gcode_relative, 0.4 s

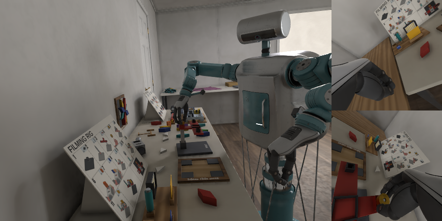R 460 -171 166, 1 0 -100, 84 55 1, 23, tips 15 28 124, 24 65 126, 6 67 125. L 407 482 154, 0 0 -100, -100 -1 0, 0, tips 14 -44 124, 24 -51 125, 6 -53 125. Base. Camera 797 906 454, -22 -96 -19, -97 24 -8

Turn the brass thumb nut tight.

T1 G91 G1 X0.7 Y-0.5 Z0.4 A0.8 B0.2 C-42.2 S8.0
T1 M100 (thumb) 0.9 1.9 -1.5
